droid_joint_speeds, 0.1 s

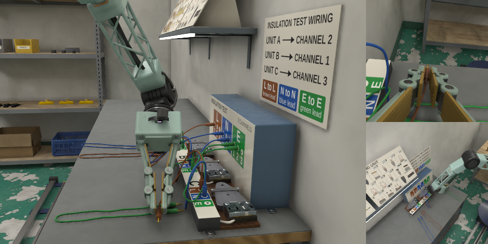R joints -46 66 76 -31 83 -23, 660 401 51, -6 -79 -61, -100 8 0, 10. Torso joints 157. Base. Camera 618 -262 404, 14 96 -24, 99 -14 1

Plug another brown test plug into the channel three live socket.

[-0.24, -0.32, 0.33, -0.42, -0.14, -0.25, 0.97, 0.000, 0.000, 0.000, 0.00]
